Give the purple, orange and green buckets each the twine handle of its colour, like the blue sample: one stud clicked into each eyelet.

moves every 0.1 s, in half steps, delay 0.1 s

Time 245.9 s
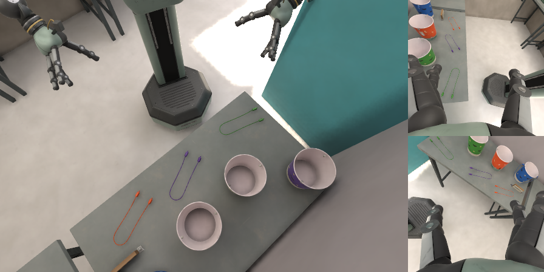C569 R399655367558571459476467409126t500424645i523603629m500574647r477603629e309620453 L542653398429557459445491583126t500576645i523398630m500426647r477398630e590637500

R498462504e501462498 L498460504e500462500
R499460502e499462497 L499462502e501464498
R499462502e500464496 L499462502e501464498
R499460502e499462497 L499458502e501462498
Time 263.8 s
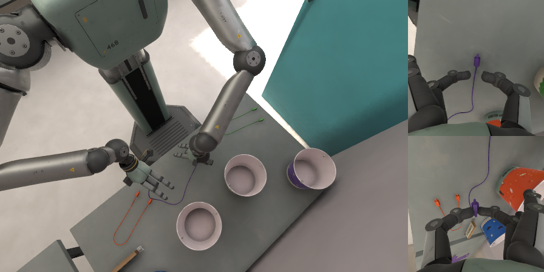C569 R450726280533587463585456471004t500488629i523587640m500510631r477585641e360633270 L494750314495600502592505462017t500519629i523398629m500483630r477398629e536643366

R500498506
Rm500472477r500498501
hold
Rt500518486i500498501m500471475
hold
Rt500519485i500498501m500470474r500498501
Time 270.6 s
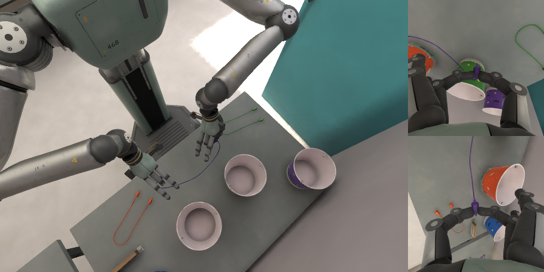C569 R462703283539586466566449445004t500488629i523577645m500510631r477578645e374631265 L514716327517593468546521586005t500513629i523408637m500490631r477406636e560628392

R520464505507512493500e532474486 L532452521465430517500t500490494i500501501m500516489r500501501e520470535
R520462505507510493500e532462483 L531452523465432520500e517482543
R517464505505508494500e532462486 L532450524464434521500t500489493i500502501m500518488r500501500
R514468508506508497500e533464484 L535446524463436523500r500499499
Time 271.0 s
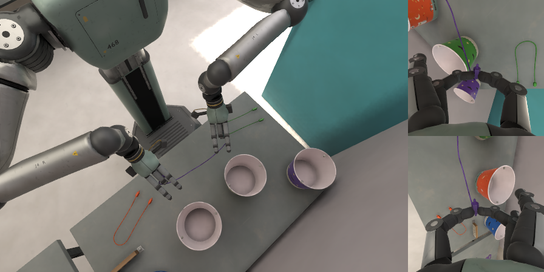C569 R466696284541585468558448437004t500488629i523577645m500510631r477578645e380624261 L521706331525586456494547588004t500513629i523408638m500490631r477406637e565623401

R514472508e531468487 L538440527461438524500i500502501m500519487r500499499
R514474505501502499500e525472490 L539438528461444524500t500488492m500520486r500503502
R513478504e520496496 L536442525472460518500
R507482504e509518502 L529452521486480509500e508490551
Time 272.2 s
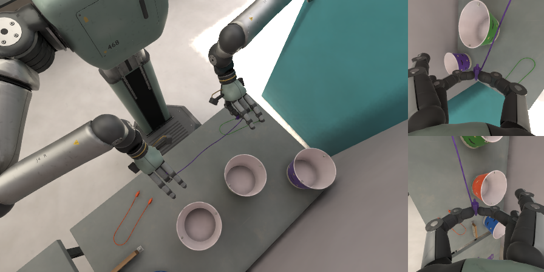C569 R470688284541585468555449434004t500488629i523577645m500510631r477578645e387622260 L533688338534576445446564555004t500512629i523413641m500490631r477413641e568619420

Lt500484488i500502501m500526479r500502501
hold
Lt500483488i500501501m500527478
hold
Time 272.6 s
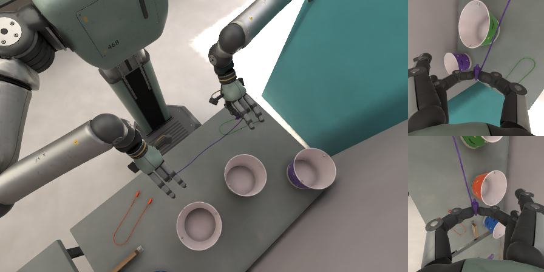C569 R470688284541585468555449434004t500488629i523577645m500510631r477578645e387622260 L533688338534576445446564555004t500512629i523415642m500490631r477415642e568619420

Lt500482487i500502501m500528476r500502501
hold
Lt500481486i500502501m500529475r500502501
hold
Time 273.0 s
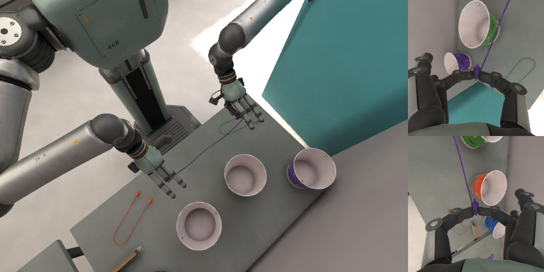C569 R470688284541585468555449434004t500488629i523577645m500510631r477578645e387621260 L533688338534576445446564555004t500512629i523417643m500490630r477417643e568619420

Lt500480485i500502501m500530473r500502501
hold
Lt500480484m500531472r500502501
hold
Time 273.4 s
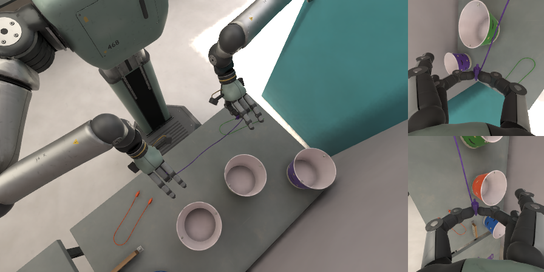C569 R470688284541585468555449434004t500488629i523577645m500510631r477578645e387622260 L533688338534576445446564555004t500512629i523419643m500490630r477418643e568619420

Lt500479483i500502501m500532470r500502501
hold
B500502500
Lt500478482i500502501m500533469r500502501 B501511500
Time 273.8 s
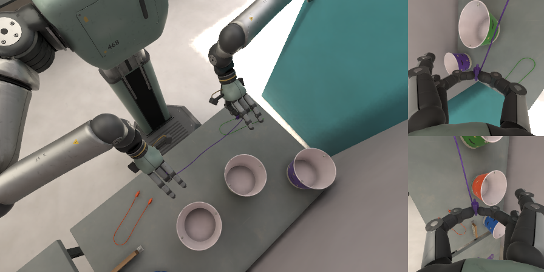C569 R470688284541585468555449434004t500488629i523577645m500510631r477578645e387622260 L533688338534576445446564555004t500512629i523420644m500490630r477420644e568619420

B501526500
R505498507500500500500 B502540499
B502551499
B503557499
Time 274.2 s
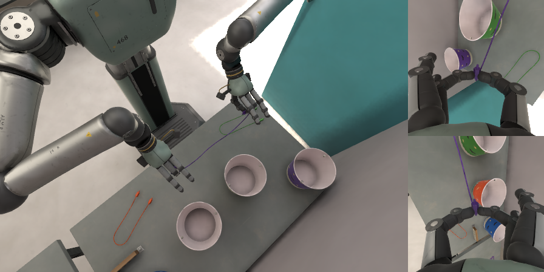C569 R482688294542585469555449434004t500488629i523577645m500510631r477578645e400622270 L545688347534576445446564555004t500512629i523422645m500491630r477421645e580619431

B502557499
B502554499
B502547500
B502535500
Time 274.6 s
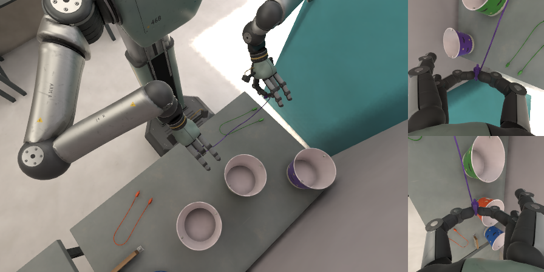C569 R501688309541585468555449434004t500488629i523577645m500510631r477578645e417622285 L564688363533576444446564555004t500512629i523422645m500491630r477421645e599619444

B501521500
hold
hold
hold
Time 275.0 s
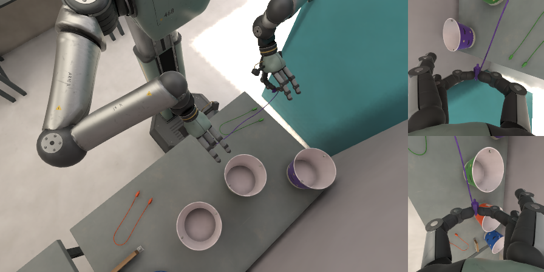C569 R505688312541585468555449434004t500488629i523577645m500510631r477578645e420622288 L568688366533576444446564555004t500512629i523422645m500491630r477421645e603619447

L494496500
hold
hold
hold
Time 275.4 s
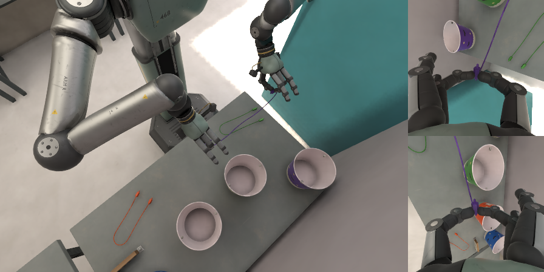C569 R504688312541585468555449434004t500488629i523577645m500510631r477578645e421622288 L567688366533576445446564555004t500512629i523422645m500490631r477421645e603619447

hold
hold
hold
hold
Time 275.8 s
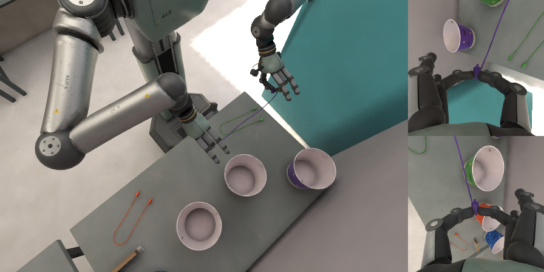C569 R504688312541585468555449434004t500488629i523577645m500510631r477578645e421622288 L567688366533576445446564555004t500512629i523422645m500490631r477421645e603619447

hold
hold
hold
hold
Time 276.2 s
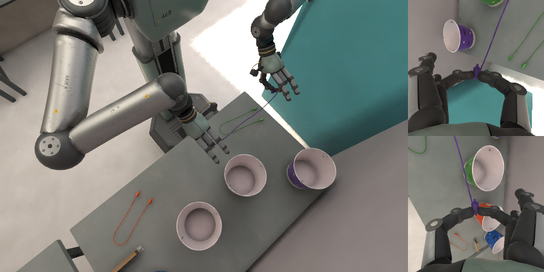C569 R504688312541585468555449434004t500488629i523577645m500510631r477578645e421622288 L568688366533576445446564555004t500512629i523422645m500490631r477421645e603619447

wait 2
R501498501 L501498501
R521498498 L520498499
R545498495499500499500e541498497 L541498497
R568498491e559478494 L561498496
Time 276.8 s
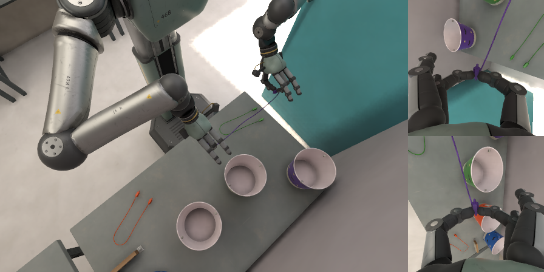C569 R509688311542585468555449434004t500488629i523577645m500510631r477578645e425622288 L572688365534576445446564555004t500512629i523422645m500490631r477421645e603619454

R582498488497500497500e569470498 L577496492500498500500
R596496484496502496500e578482501 L590496490
R603498482496502496500 L598496487500498500500
R603500482496500496500 L598498484i500501500m500533467r500501500
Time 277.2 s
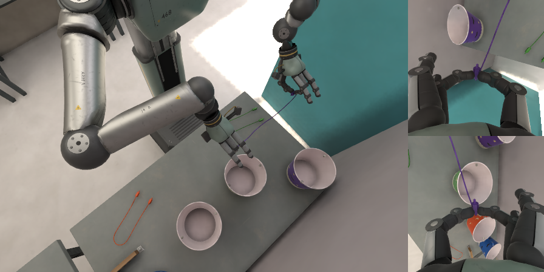C569 R530688308543584466553446435004t500488629i523577645m500510631r477578645e442618288 L591688362534577446445563555004t500512629i523422645m500490631r477422645e602617468

R604502481497500494500 L600500480500498500500
R604506481497500494500 L593508469
R602514480496502496500 L584516455500498500500e506506467
R597528477494502495500 L561532439500496500500e508512437
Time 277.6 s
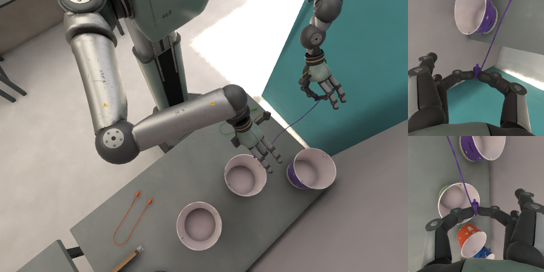C569 R553690303545582464552443436004t500488629i523577645m500510631r477578645e458620292 L612691355535577447444563554004t500512629i523423645m500490631r477423645e602617467

R592542473495500493500 L540544423500496500500
R582552464497500494500e547522526 L530552419
R574558454497500494500e545518528 L532554421500498500500
R568558449495500493500 L538554426
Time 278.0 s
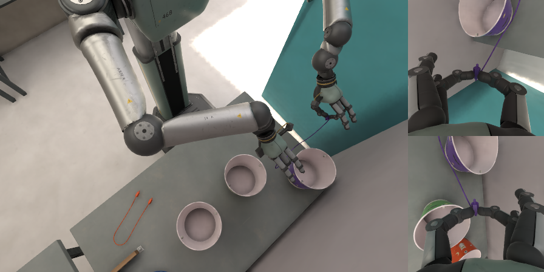C569 R573701296547579461549440437004t500488629i523577645m500510631r477578645e469624299 L622702339535578448443562553004t500512629i523423645m500490631r477423645e602622450

R564558447 L539554430500498500500
R559552451497500497500 L537548439
R550544454 L533542449
R538536464 L525532461
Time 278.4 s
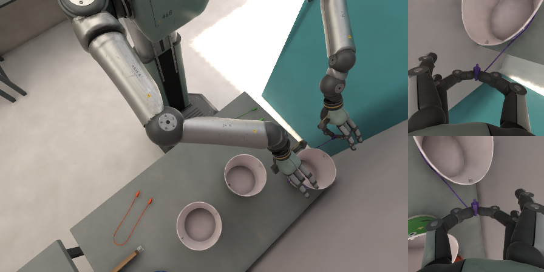C569 R587712285548578460548438438004t500488629i523577645m500510631r477578645e480630307 L631713325535578448442562553004t500512629i523423645m500490631r477423645e599629434

R526526475500500497500 L517522469e485512448
R511512485 L508510483501500499500
hold
R494500500
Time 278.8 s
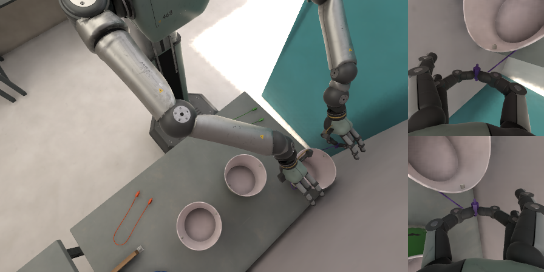C569 R591716281549578460548438438004t500488629i523577645m500510631r477578645e484632311 L634716320536578449442562554004t500512629i523423645m500490631r477423645e597630428

hold
hold
hold
R496498499 L496498499
R494498497
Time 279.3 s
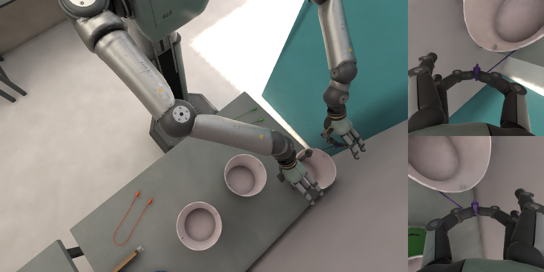C569 R591716281549578460548438438004t500488629i523577645m500510631r477578645e484632311 L634716321536578449442562554004t500512629i523423645m500490631r477423645e597630428

L494498500
hold
hold
hold
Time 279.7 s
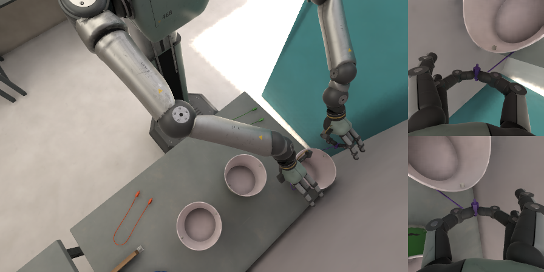C569 R590716281549578460548438438004t500488629i523577645m500510631r477578645e483632311 L633716320536578449442562554004t500512629i523423645m500490631r477423645e597630428

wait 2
R497510497500498500500 L502508489496498504500
R497522494500496500500e515508516 L507520477493496507500
R498530493500496500500 L510528471492494509500
R501528493499496499500 L511528470490494508500
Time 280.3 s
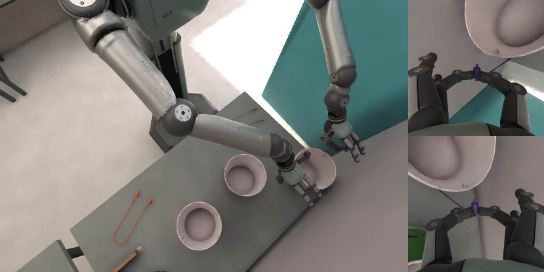C569 R591721279549578461549438439004t500488629i523577645m500510631r477578645e485633313 L635720316534578447438561549004t500512629i523423645m500490631r477423645e595633423

R500526497500496500500 L503522470
R500520500 L493512475
R502516504 L488504481
R502512507 L487500488
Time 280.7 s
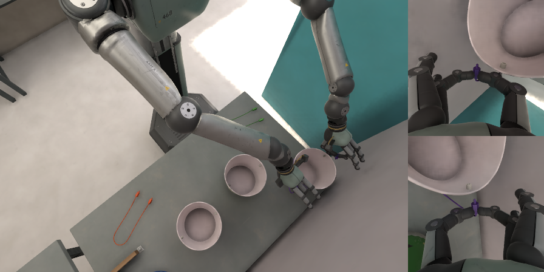C569 R592726279550578462550438440004t500488629i523577645m500510631r477578645e487637317 L635724310533577445436561547004t500512629i523423645m500490631r477423645e591636417

L490498493
L493496499
hold
Lt500479483m500533466
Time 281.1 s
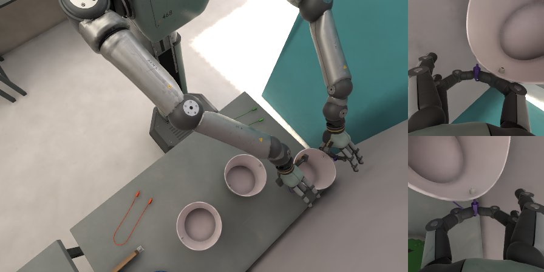C569 R592727280550578462550438440004t500488629i523577645m500510631r477578645e488637318 L634724309533577445436561547004t500512629i523423645m500490631r477423645e591637416

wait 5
R499498504 L496496502
R502498507
R502496507
R500496506
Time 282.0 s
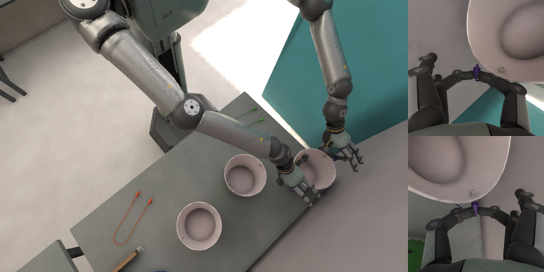C569 R593727280550578462550438440004t500488629i523577645m500510631r477578645e489637320 L634724309533577445436561547004t500512629i523423645m500490631r477423645e591636417

R502496507
R503496508
R500498506
R497498506 L497496500499500501500
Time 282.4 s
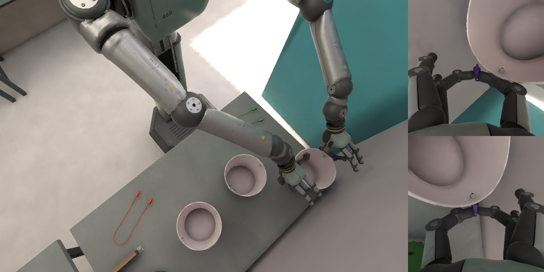C569 R594727281550578461550438440004t500488629i523577645m500510631r477578645e490638321 L634724310533577445436561547004t500512629i523423645m500490631r477423645e591636417

R497500506
R499500504 L494498500500500500500
R500502506
R499502507
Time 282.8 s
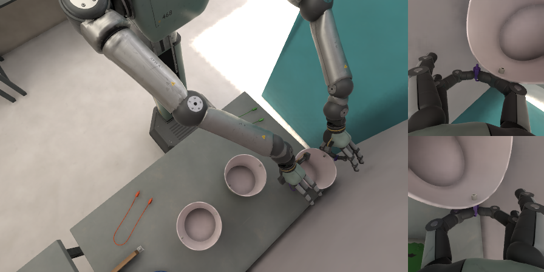C569 R595728282550578462550438440004t500488629i523577645m500510631r477578645e491638323 L634724310533577445436561547004t500512629i523423645m500490631r477423645e591636417

R497500506
hold
L494498497
hold
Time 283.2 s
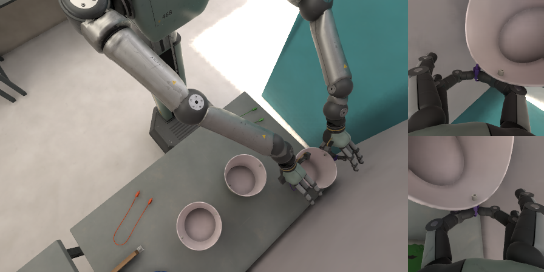C569 R595728282550578462550438440004t500488629i523577645m500510631r477578645e491638323 L634724310533577445436561547004t500512629i523423645m500490631r477423645e591637417

hold
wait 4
R496496504 L491496495
R497494506 L488496492
R499494507 L487498491
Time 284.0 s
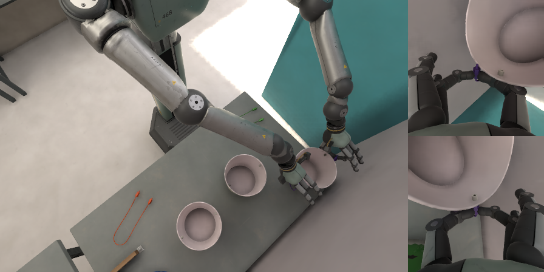C569 R595728282550578461550438440004t500488629i523577645m500510631r477578645e491638323 L634724309533577445436561547004t500512629i523423645m500490631r477423645e591637416

R503494511 L487498491
R505494513
R508494515 L485496492
R506494517 L484496491
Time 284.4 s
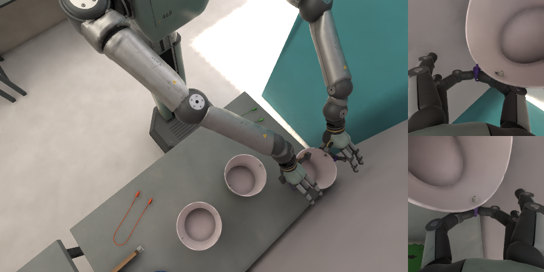C569 R596728282549578461550438440004t500488629i523577645m500510631r477578645e492638324 L634724309533577445436561547004t500512629i523423645m500490631r477423645e590637416

R508494518 L483496489
hold
Lt500479484m500533465
hold
hold
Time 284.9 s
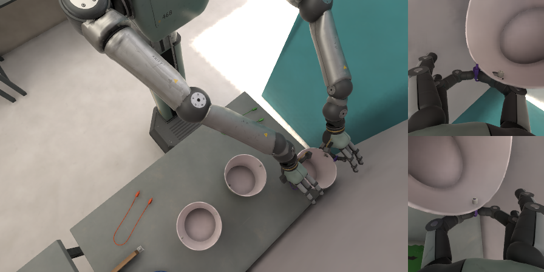C569 R596728282549578461550438440004t500488629i523577645m500510631r477578645e493638325 L634724309533577445437561547004t500512629i523423645m500490631r477423645e590637416

hold
R499494510 L489498498
R495494506 L493498505500500500500
R493494502 L499498516503500497500
R491494498 L505500524504498496500e504494504
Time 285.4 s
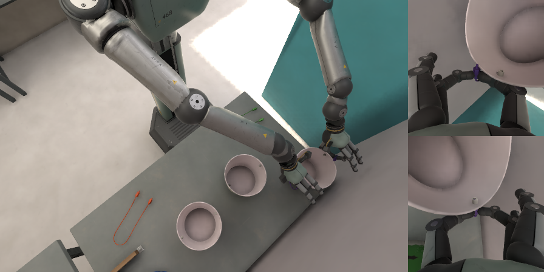C569 R596728283550578462550438440004t500488629i523577645m500510631r477578645e492638323 L634724310533577445437561548004t500512629i523423645m500490631r477423645e591637418

R490494496 L504504534504498496500
L495506536504500496500
L485512532506500497500
L480512519504500496500
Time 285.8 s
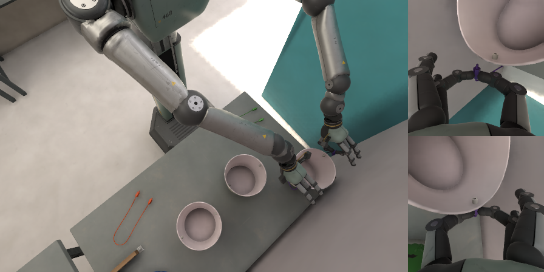C569 R596728282550578462550438440004t500488629i523577645m500510631r477578645e491638322 L633726317535578448439561550004t500512629i523423645m500490631r477423645e594636423

L481510509503500497500
L485510502
L490506499501500499500
hold
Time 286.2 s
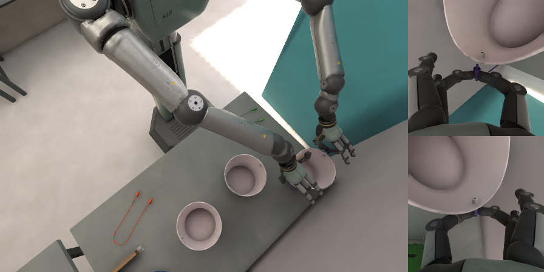C569 R595728282550578462550438440004t500488629i523577645m500510631r477578645e491638322 L631729318536578449440562551004t500512629i523423645m500490631r477423645e593637423

hold
hold
L499496501
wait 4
L490496499
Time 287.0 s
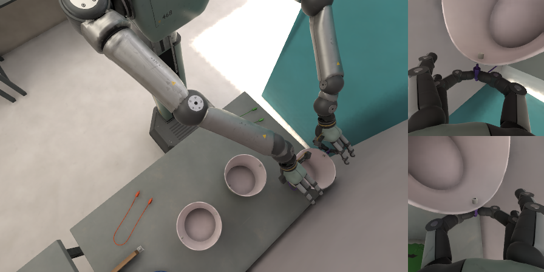C569 R596728282550578462550438440004t500488629i523577645m500510631r477578645e491638322 L631729318537578449440562551004t500512629i523423645m500490631r477423645e593637423

L487494496
L487496496
L490496496
L491498495
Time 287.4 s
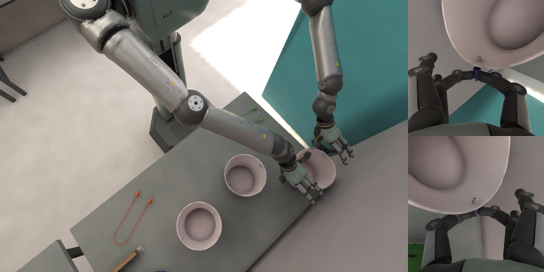C569 R596728282550578462550438440004t500488629i523577645m500510631r477578645e491638322 L629729317537578449440562551004t500512629i523423645m500490631r477423645e593637423

L491496495
L493498496
L493498496
L493500496
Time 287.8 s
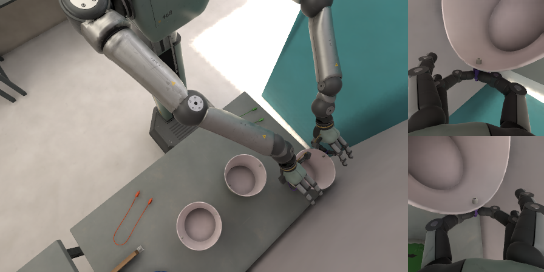C569 R595728282550578461550438440004t500488629i523577645m500510631r477578645e491638322 L628729317537578449440562551004t500512629i523423645m500490631r477423645e593638422

L493502496
L491504495
L491504495
L490502496
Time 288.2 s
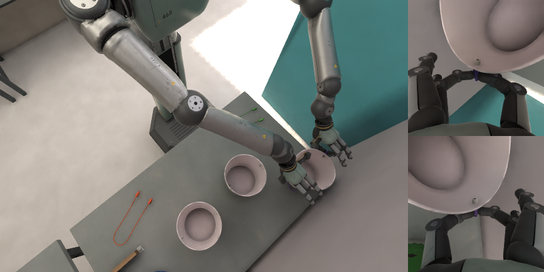C569 R595727282550578461550438440004t500488629i523577645m500510631r477578645e491638322 L628729316537578449440562551004t500512629i523423645m500490631r477423645e592638421

Rt500521483m500467467
hold
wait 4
R503496511 L491498498t500479485m500533464
R506496514 L491494498
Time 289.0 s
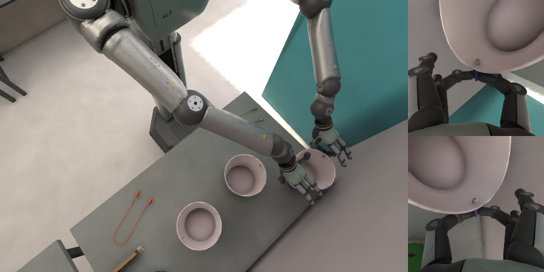C569 R595727282550578461550438440004t500488629i523577645m500510631r477578645e491638323 L628729316537578449440562551004t500512629i523423645m500490631r477423645e592638422

R505498515 L490494493
R505496515 L485496489500502500500
L482496487
R505496515 L481496485
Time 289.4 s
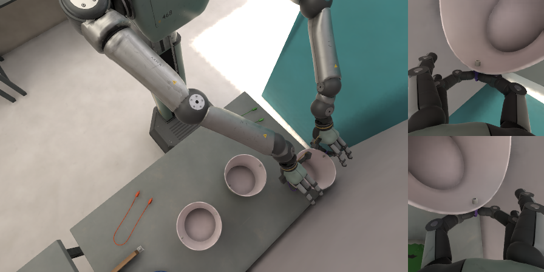C569 R596728282549578461550438440004t500488629i523577645m500510631r477578645e492638323 L628729316537578450440561551004t500512629i523423645m500490631r477423645e592638421

R506496517 L479496484
R508496521 L479496484
L478496485
hold
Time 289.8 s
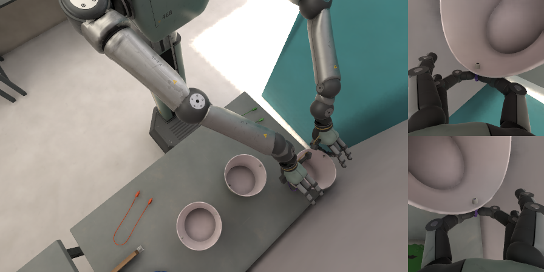C569 R596728282549578461550438440004t500488629i523577645m500510631r477578645e492638324 L627729315537578450440562551004t500512629i523423645m500490631r477423645e592638421

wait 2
R503494514 L485498492
R499494510 L490498496e497496489
R495494506 L494498500
R492496500 L497496503
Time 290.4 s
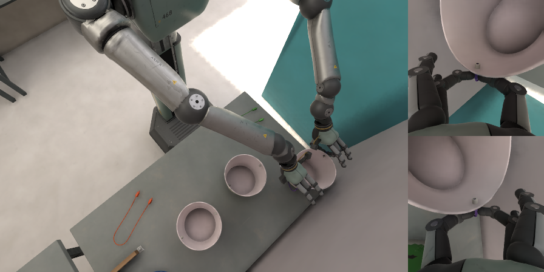C569 R596728282550578461550438440004t500488629i523577645m500510631r477578645e491638323 L627729315537578449440561551004t500512629i523423645m500491631r477423645e592637421

L499498504
hold
hold
hold
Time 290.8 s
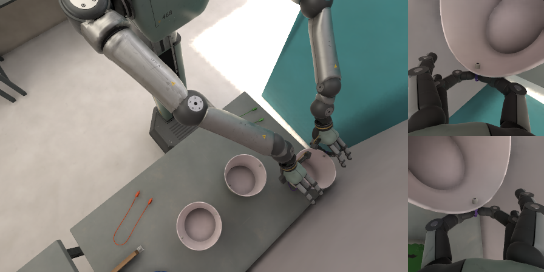C569 R596727282550578462550438440004t500488629i523577645m500510631r477578645e491638322 L627729316536578449440561551004t500512629i523423645m500491631r477423645e592637421

L499498501
R494498500t500517488m500472476 L497498500t500483489m500528475
Rt500506496m500489493 Lt500494497m500512493
Rt500499500m500499500 Lt500501500m500501500
Rm500501500 Lm500499500
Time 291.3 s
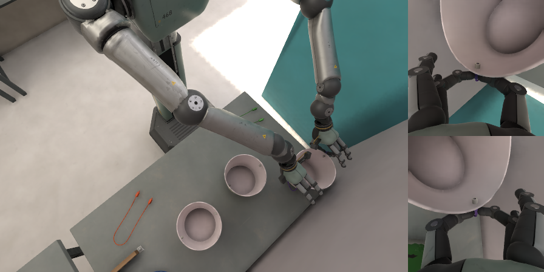C569 R595728282550578461550438440004t500488629i523577645m500510631r477578645e491638323 L627729315536578449440561551004t500513630i523423645m500491631r477423645e592637421

Rt500499500 Lt500501500
Rt500499500m500501500 Lt500501500m500499500
Rt500497500i500505498m500503500r500505498 L497498500t500504500m500497500
Rt500493500i500510495m500507500r500511494 Lt500508500i500492496m500493500r500492496
Ri500513493m500508499r500514492 Lt500507499i500483491m500491499r500486492
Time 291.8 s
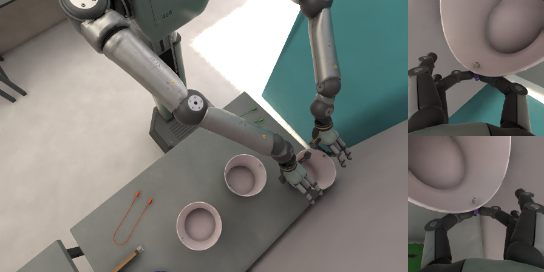C569 R595728282550578462550438440009t500486629i523580644m500513631r477580644e491638323 L627729316536578449440561551010t500515630i523423645m500488631r477422645e592637421

Ri500516490m500504499r500513492 Lt500503499i500483491m500495499r500486492
Rt500498500r500512492 Li500487491m500498500r500487492
Ri500508494r500510492 Li500491492r500490493
Ri500506496r500507494 Li500493494m500501500r500491494
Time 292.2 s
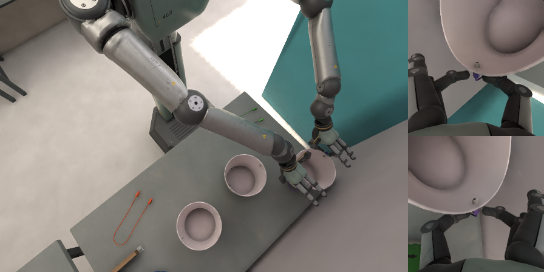C569 R596728282550578462550438440020t500481629i523596634m500518630r477597634e491638323 L627729316536578449440561551021t500520628i523404635m500481630r477406636e592637421

Ri500505497 Lr500493495
Ri500504497 Li500497498
Rr500501499 Li500499499
Rr500501499
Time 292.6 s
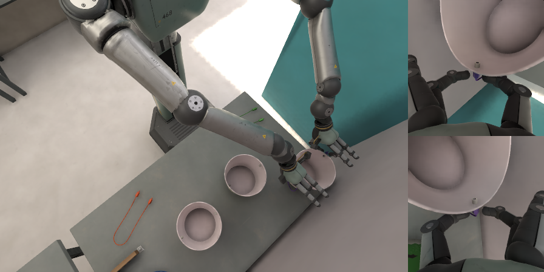C569 R596728282550578462550438440020t500480629i523602630m500518630r477602630e491638323 L627729316536578449440561551020t500520628i523398629m500482630r477398630e592637421

R493494505t500501500m500499500 L496496502t500499500m500501500
R483482506t500503499i500499500m500496499r500500501e488486478 L493486510t500498499i500501501m500504498r500499499
R471468511t500501500i500500499m500499500r500501500 L487474520t500499500i500499500m500501500r500498498
R454454518i500501499 L479466529
